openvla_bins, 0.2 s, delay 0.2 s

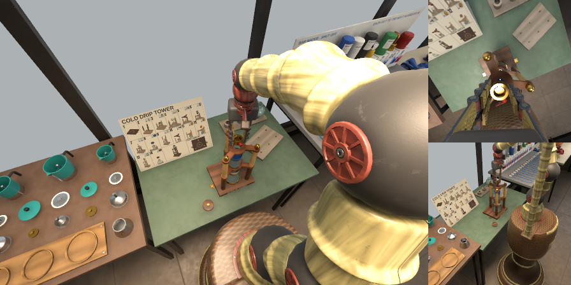R 90 -18 748, 0 58 82, 100 -2 1, 36. Base. Head -23 55. Camera 961, 0 -57 -82

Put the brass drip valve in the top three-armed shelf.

128 128 128 128 128 128 56 128 128 128 128 128
